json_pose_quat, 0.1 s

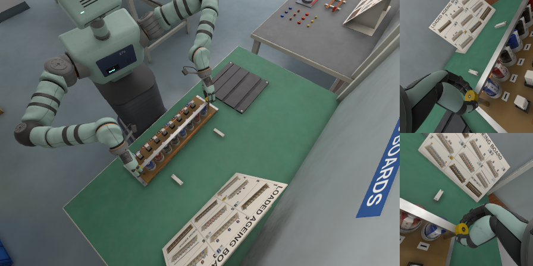R 642 -199 101, -1 0 -100, 99 -14 -1, 20, tips 12 23 104, 21 56 105, 6 57 105. L 553 239 102, -1 0 -100, -99 15 1, 20, tips 14 -23 104, 20 -56 105, 5 -56 105. Base. Camera 989 -126 832, -38 26 -89, 62 78 -3
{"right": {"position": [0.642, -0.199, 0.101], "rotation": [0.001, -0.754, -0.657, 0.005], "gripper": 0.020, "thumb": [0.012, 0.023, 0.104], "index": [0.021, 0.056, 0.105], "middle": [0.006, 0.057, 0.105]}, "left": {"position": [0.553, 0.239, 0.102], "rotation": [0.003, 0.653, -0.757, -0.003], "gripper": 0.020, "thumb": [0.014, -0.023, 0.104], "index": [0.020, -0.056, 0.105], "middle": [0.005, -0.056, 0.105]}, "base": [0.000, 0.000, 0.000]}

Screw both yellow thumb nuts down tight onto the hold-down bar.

{"right": {"position": [0.643, -0.199, 0.102], "rotation": [-0.001, -0.819, -0.574, 0.002], "gripper": 0.005, "thumb": [0.014, 0.037, 0.101], "index": [0.019, 0.049, 0.104], "middle": [0.005, 0.049, 0.102]}, "left": {"position": [0.554, 0.241, 0.102], "rotation": [0.001, 0.573, -0.820, 0.004], "gripper": 0.006, "thumb": [0.014, -0.036, 0.101], "index": [0.019, -0.049, 0.103], "middle": [0.005, -0.049, 0.102]}}
